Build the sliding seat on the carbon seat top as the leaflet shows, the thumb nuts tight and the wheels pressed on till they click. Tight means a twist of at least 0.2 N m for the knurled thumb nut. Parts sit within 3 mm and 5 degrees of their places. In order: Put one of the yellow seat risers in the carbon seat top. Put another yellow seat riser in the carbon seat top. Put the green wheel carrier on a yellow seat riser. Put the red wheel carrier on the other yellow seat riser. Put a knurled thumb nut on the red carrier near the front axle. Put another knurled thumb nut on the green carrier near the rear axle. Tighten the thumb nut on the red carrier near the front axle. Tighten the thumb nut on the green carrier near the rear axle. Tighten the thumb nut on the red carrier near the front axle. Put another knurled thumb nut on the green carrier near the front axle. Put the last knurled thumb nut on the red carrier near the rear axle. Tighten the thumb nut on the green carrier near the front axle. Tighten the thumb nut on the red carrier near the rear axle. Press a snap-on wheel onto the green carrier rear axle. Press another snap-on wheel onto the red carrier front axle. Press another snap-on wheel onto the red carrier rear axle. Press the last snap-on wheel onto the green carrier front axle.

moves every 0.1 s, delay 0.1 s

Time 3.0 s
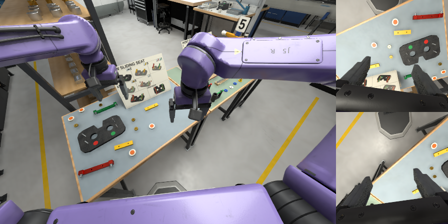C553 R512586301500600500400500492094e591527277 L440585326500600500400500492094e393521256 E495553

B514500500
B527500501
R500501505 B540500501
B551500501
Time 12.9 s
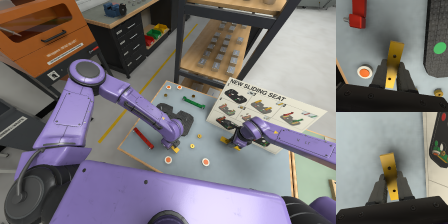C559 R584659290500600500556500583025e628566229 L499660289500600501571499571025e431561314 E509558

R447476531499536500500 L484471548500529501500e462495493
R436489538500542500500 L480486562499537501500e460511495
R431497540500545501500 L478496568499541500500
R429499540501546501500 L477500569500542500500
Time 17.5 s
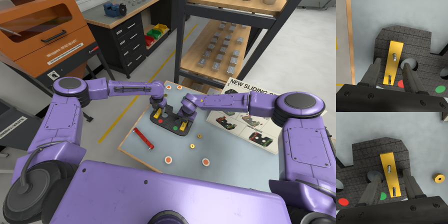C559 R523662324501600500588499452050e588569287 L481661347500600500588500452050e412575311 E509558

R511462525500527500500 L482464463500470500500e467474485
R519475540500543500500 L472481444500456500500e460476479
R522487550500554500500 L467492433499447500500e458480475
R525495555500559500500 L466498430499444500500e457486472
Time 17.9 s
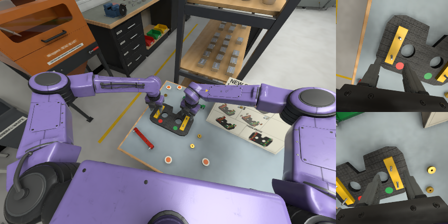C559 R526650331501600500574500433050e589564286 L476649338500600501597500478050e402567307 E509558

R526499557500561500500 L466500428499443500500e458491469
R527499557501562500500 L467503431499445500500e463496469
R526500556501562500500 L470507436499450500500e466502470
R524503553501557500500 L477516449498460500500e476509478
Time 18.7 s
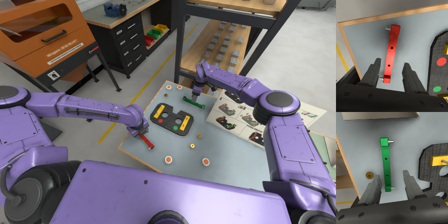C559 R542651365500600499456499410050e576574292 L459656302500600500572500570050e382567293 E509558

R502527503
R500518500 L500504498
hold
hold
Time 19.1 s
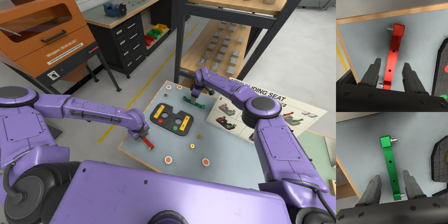C559 R543660367500600499447499415050e571580292 L458661301500600500571501571050e384568294 E509558

hold
hold
hold
R501509499 L500508501
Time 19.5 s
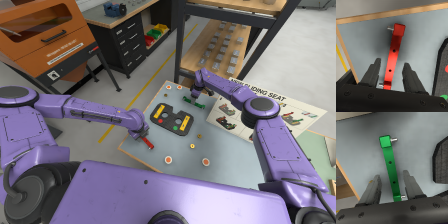C559 R543661367500600500448500415050e571581292 L458661301500600500571500571050e384568294 E509558

R501517499 L500517501
R501523499 L500522501
R500521500 L500520500
R500514500 L499514500
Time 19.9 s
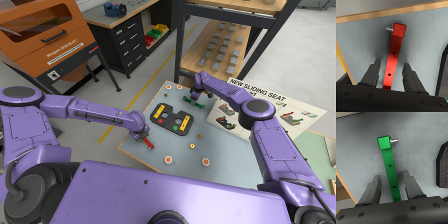C559 R543666367500600500448500415050e570584292 L458666301499600500571501571050e385570295 E509558

hold
L500502499
hold
hold
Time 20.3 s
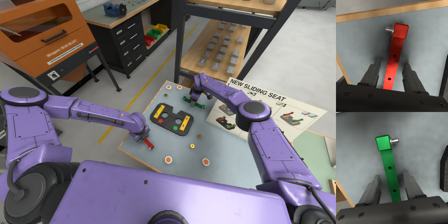C559 R543669367500600500448500415050e568586292 L458669301500600500571500571050e386571296 E509558

hold
R500500500500500500460 L500500500500500500460
R500500500500500500460 L500500500501500500460
R500500500500500500460 L500500500501500500460
L500500500500500500479
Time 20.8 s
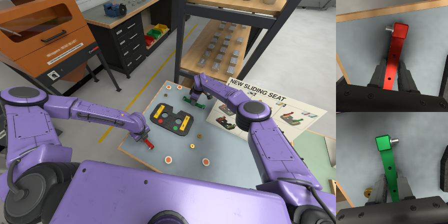C559 R543669367500600500448500415022e568586292 L458669301500600500571500571021e386571296 E509558

hold
hold
R500495500 L500495500
R500487500 L500487500e494496495
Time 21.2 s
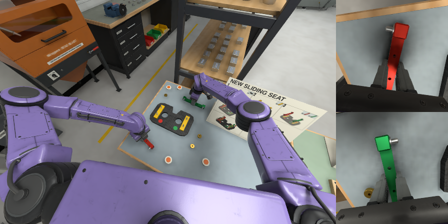C559 R543669367500600500448500415021e568586292 L458669301500600500571500571021e386571296 E509558

R500472500 L500473500e491491491
R500456499 L500458500e488485487
R497448491500492500500 L504451507500506500500
R490452477500477500500 L511452520500517500500
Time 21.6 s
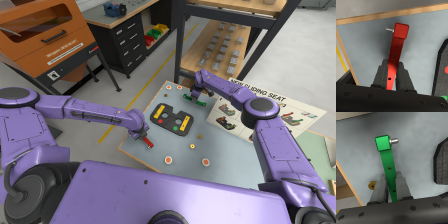C559 R543657367500600500449500414021e573578292 L458658302500600500571500570021e383567293 E509558

R483464462500460500500 L519463537500530500500
R478480450499447500500 L526478552500541500500e527490523
R475492444499439500500 L531491561500548500500e534500529
R473498441499436500500 L533497565500552500500e538505530
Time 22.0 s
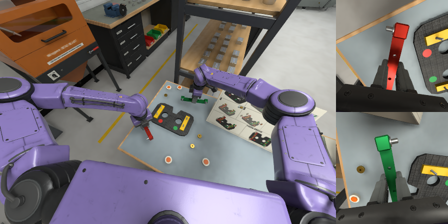C559 R538648355500600501490501401021e582570289 L464648314499600500591501542021e387563296 E509558

R471499439499435500500 L533499566501553499500e540509528
R471500438499434500500 L533499565501553499500e539514525
R474503443499439500500 L530502559501548499500
R478509451499448500500 L524508549501540499500
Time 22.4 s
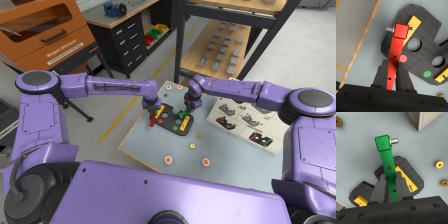C559 R528648336500600501560501420021e589565286 L475648335499600499599501483021e400565306 E509558

R484514464499462500500 L517514535501528499500
R490516479500477500500 L509516521501516499500
R495513490 L504514509
hold
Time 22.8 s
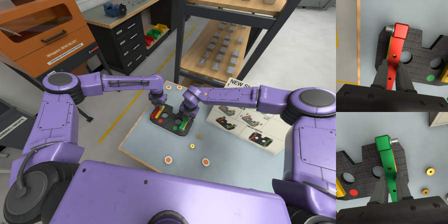C559 R523653325500600500587500451021e589564285 L481653346500600499588500453021e410570310 E509558

R499503498
hold
hold
hold
R500501500 L499502500
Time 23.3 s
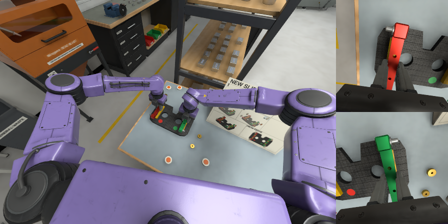C559 R523654324500600501588500453021e589565286 L481654347500600500588500453021e410572311 E509558

R500503500499501499500 L499503501
R500505500 L499505501
R501505500 L499505500
R501506500500500500500 L500506500
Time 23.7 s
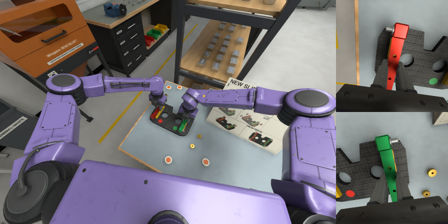C559 R523656324501600500588499452021e589566286 L481655347500600500588500453021e410572311 E509558

R501507500 L500506500
L500505500
R500503500
hold
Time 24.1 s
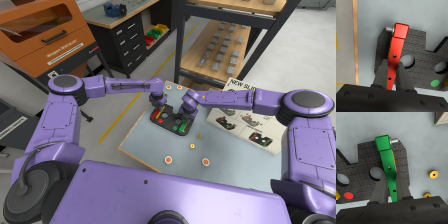C559 R523658325500600500588499452021e588567286 L481658347500600500588500453021e411573311 E509558

hold
hold
R500505500 L500505499
R500511499 L500511499
R500514499 L500514499
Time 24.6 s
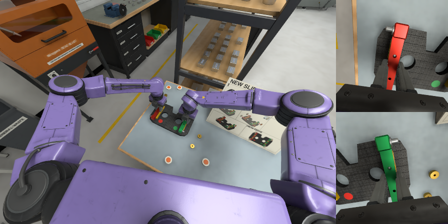C559 R523659325501600500588499452021e588567286 L481658347500600500588500453021e411573311 E509558

R500512500 L500512500
R500507500 L500507500
L500503500
hold
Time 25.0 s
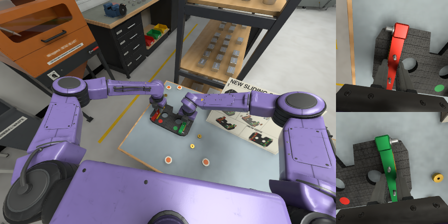C559 R523663324501600500588499452021e587570287 L481662347500600500588500453021e412575311 E509558

hold
R500500500500500500521 L500500500500501500521
hold
hold
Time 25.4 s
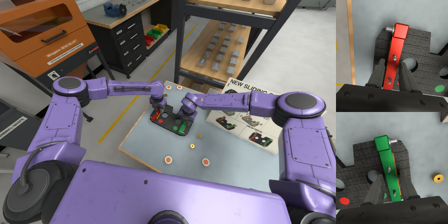C559 R523663325501600500588499452043e587570287 L481663347500600500588500452042e412575311 E509558

hold
R500498499 L500498499
R500491499 L500491500e499499500
R500481499500499500500 L500482500e496494499
R500468499500495500500 L501469504501498500500e495488499
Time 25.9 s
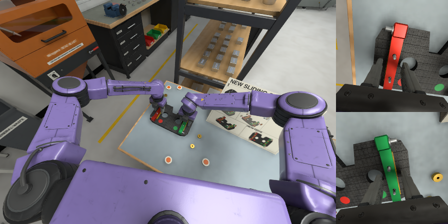C559 R523661324501600500588499452042e588569287 L481661347500600500588500452042e412575311 E509558

R499459497500488500500 L504460510504497500500
R498465493500471500500 L512465529509492499500
R496479489500455500500 L519477548515487499500
R495492486500443500500 L525490563520482497500e531499509
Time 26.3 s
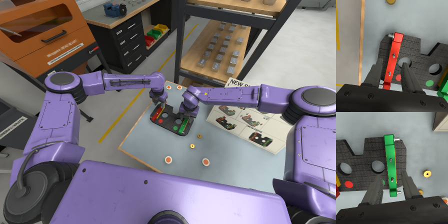C559 R523650323500600500595500470042e590563286 L483650353501600506590502457042e411570311 E509558

R495498486499438500500 L528496570522481496500e536506509
R495500485499437500500 L528498571523481494500e537511508
R495500485500438500500 L527498569523482493500
R495500486500444500500 L524498561521484493500
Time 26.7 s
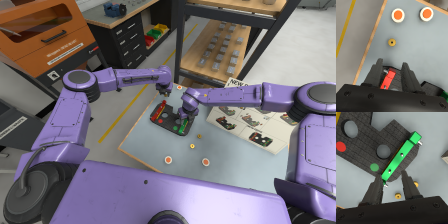C559 R521648318500600500592500539042e589559285 L492648375501596529597505478042e423571314 E509558

R496500488500452500500 L521497552518486494500
R497500491499464500500 L515498538514490495500
R498499494500476500500 L510498526510494496500
R499499497500487500500 L505500515506497498500
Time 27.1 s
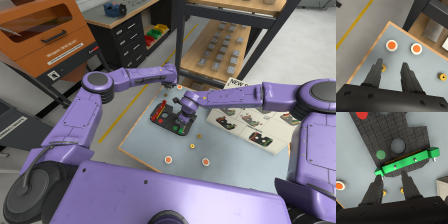C559 R519648315500600500560500580042e588556285 L499647391502588547600501494042e435574315 E509558

L502500507
hold
hold
R500500500
hold
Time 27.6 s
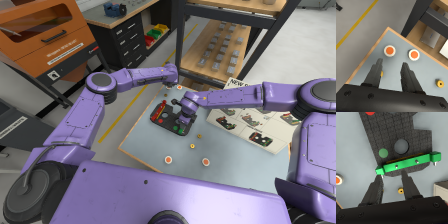C559 R519648314500600500553500585042e588556285 L500647394502587550600501496042e437574315 E509558

B500500496
B500500482
L501500499 B500500463
R502500499 L503500499 B500500447
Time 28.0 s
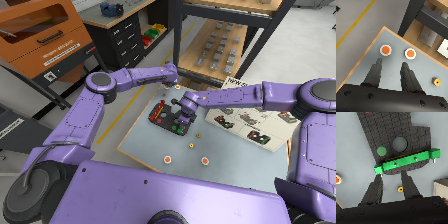C559 R520648314501600500554499584042e588556286 L500647394502587550600500496042e437574314 E509558

L505500499500500500500 B500500439
R503500499 B500500439
B500500446
B500500460
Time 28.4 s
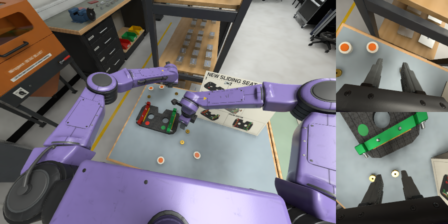C559 R519648314500600500554500584042e588556284 L500647394502587550600500496042e437574315 E509558

R498500500 L497499500 B500500478
hold
R497500501 L496500501
hold
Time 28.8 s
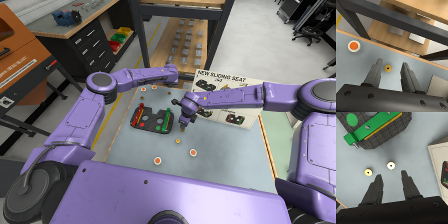C559 R519648314500600500554500584042e588556285 L500647394502587550600500496042e438574315 E509558

L499500500
hold
hold
hold
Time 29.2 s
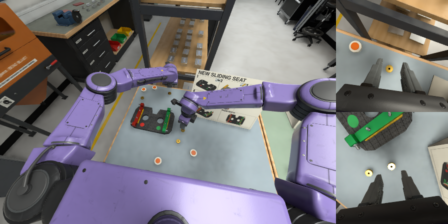C559 R519648314500600500554500584042e588556285 L500647394502587550600500496042e437574315 E509558

hold
R500509500 L499508500
R500518500 L500517500
R500529499 L500529500
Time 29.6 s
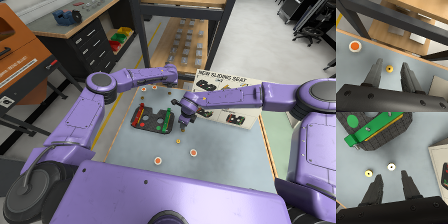C559 R519650314500600500554500584042e588556285 L500648394502587550600500496042e437574315 E509558

R500534500 L500534500
R500531500 L499530500
R500523500 L499523500
R500513499500499501500 L500512499
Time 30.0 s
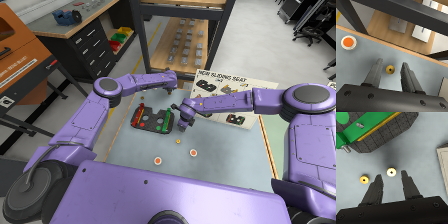C559 R519660314500600500554500584042e586562287 L500658394502587550600500496042e440579314 E509558

hold
R500502499 L500501499
L500500500500499500500
hold
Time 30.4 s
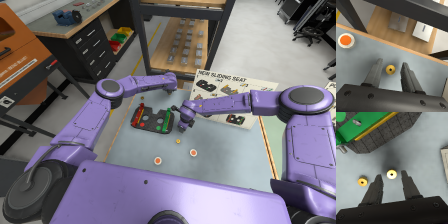C559 R519662314500600500553500585042e586564287 L499661394502587550600500496042e441581314 E509558

hold
hold
R500507500 L500507499
R500514499 L500514498e501512498
R500519499500501499500 L500519498e504514498
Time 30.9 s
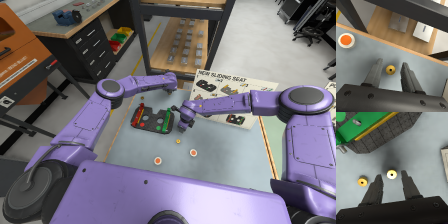C559 R519663314500600500553500585042e586564287 L499661394502587550600500497042e441581314 E509558

R500518500 L500518499
R500512500
L500506500
hold
